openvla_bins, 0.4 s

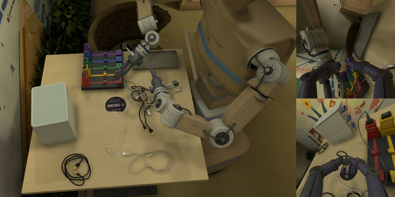R -143 -102 1286, -70 71 7, -24 -32 92, 8, tips 0 -12 145, 0 13 146. L 21 -123 1276, -20 -65 73, 25 69 68, 18, tips 0 18 130, 0 -17 131. Base. Camera 1124, 1 -57 -82

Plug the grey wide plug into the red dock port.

126 115 150 203 109 189 0 128 128 128 128 128 128 128 128 128 128 128 128 36 128 128 128 128 128 128 128 128 128
